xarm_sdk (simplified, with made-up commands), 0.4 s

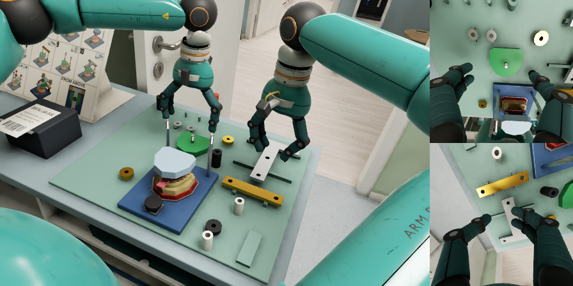R 520 -161 109, -1 -1 -100, 27 96 -1, 34, tips 0 -26 145, 12 25 147, -12 25 147. L 557 47 89, -1 3 -100, -1 -100 -3, 98, tips 0 58 145, 12 -57 147, -12 -57 147. Base. Camera 24 -224 467, 75 29 -60, 41 -91 8
right.set_servo_cartesian([520.4, -160.5, 108.9, -179.5, -0.3, 164.6])
right.set_gripper_position(229)
right.move_thumb(0.0, -26.1, 145.4)
right.move_index(11.5, 24.9, 146.8)
right.move_middle(-11.5, 25.0, 146.6)
left.set_servo_cartesian([557.0, 46.8, 89.0, -178.4, 0.4, -0.4])
left.set_gripper_position(659)
left.move_thumb(0.0, 58.0, 145.3)
left.move_index(11.5, -56.8, 146.8)
left.move_middle(-11.5, -56.9, 146.8)
base.move(0.0, 0.0, 0.0)

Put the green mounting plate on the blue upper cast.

right.set_servo_cartesian([519.9, -160.3, 109.2, -179.6, -0.3, 164.6])
right.set_gripper_position(232)
right.move_thumb(0.0, -26.4, 145.6)
right.move_index(11.5, 25.3, 146.9)
right.move_middle(-11.5, 25.3, 146.7)
left.set_servo_cartesian([567.5, 39.3, 82.0, -178.5, -0.1, -0.4])
left.set_gripper_position(664)
left.move_thumb(0.0, 59.0, 145.2)
left.move_index(11.5, -57.2, 146.7)
left.move_middle(-11.5, -57.3, 146.8)
base.move(-0.2, 0.1, 0.0)
